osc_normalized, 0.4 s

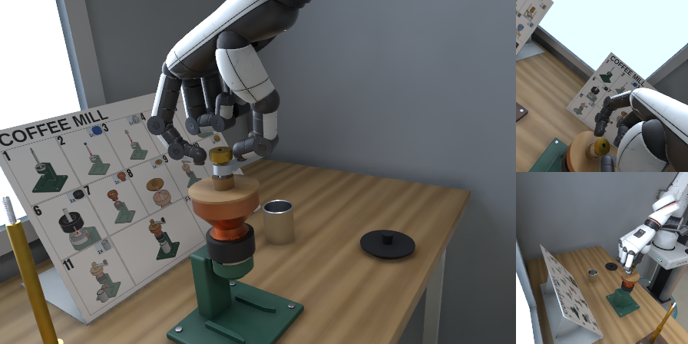R 566 257 1012, 1 0 -100, 99 14 1, 9, tips 10 44 155, 39 86 157, 9 63 99, -14 59 88, -31 58 79. Base. Camera 231 577 1168, 62 -70 -35, -77 -64 -8

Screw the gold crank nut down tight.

[0.000, 0.000, 0.000, 0.000, 0.000, 0.000, 1.00, 0.040, 0.049, -0.007, -0.028, -0.043, -0.009, 0.000, 0.000, 0.000, 0.000, 0.000, 0.000, 0.000, 0.000, 0.000, 0.000, 0.000, 0.000]
